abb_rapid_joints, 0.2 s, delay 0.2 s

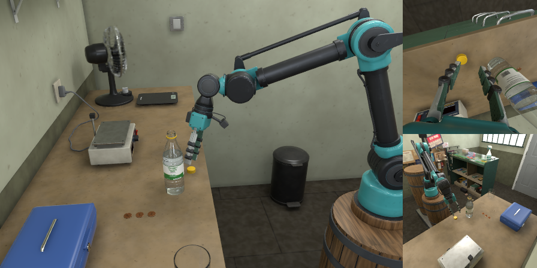R joints 12 20 112 12 76 12, 886 -129 68, 27 15 -95, 39 89 25, 47. Camera 925 887 656, -7 -89 -44, -100 8 -2
MoveAbsJ [11.7,20.1,111.8,11.7,76.4,11.8], vmax, fine, tool0;
g_MoveTo 47.2;

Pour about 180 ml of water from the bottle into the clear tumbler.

MoveAbsJ [16.1,17.3,115.8,29.2,70.8,28.9], vmax, fine, tool0;
g_MoveTo 66.4;
